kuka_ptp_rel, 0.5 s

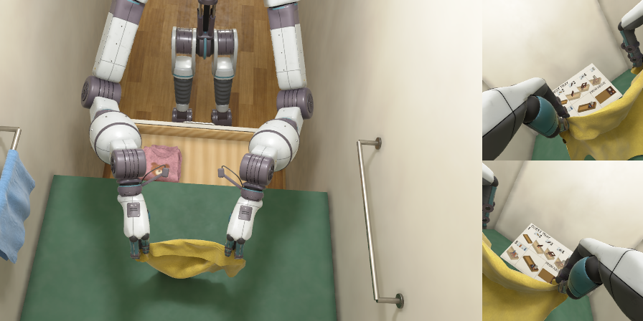R joints 45 21 -20 92 15 -63 19, 875 -205 1100, 41 3 -91, 91 5 41, 0, tips 16 45 153, 30 58 153, 6 66 156. L joints 50 14 -29 88 15 -61 19, 886 51 1100, 40 -9 -91, -89 20 -41, 0, tips 22 -47 153, 32 -64 156, 5 -60 154. Torso joints 569. Base. Camera 1246 -87 2385, -45 13 -88, 6 99 11

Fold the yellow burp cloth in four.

R: PTP_REL {A1 -5.90, A2 1.05, A3 0.49, A4 5.90, A5 -2.54, A6 -1.11, A7 2.26}
L: PTP_REL {A1 -5.88, A2 1.57, A3 -0.11, A4 6.88, A5 -2.12, A6 -1.50, A7 1.85}
L: GRIP(0.5)
